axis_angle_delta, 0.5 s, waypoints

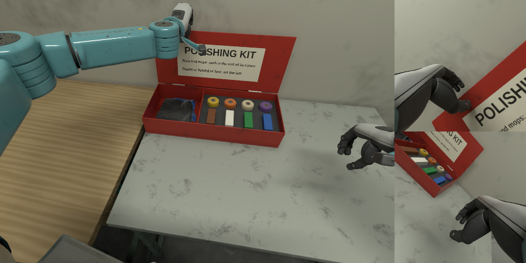R 523 -234 952, 0 0 -100, 97 25 0, 28, tips 15 25 124, 21 68 125, 4 68 125. L 754 281 1103, 71 15 -69, -67 -14 -73, 34, tips 14 -23 124, 21 -71 125, 4 -71 125. Base. Head 20 49. Camera 143 27 1356, 62 23 -75, 34 -94 0

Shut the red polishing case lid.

right position: 0.0 0.0 0.0; rotation: -0.52 0.11 0.85 0.2; thumb: 0.0 0.0 0.0; index: 0.0 0.0 0.0; middle: 0.0 0.0 0.0
left position: 0.3 0.1 -2.8; rotation: 0.11 -0.94 0.33 0.1; gripper: 3.4; thumb: 0.0 0.0 0.0; index: 0.0 0.1 0.0; middle: 0.0 0.0 0.0
base: 0.0 0.0 0.0
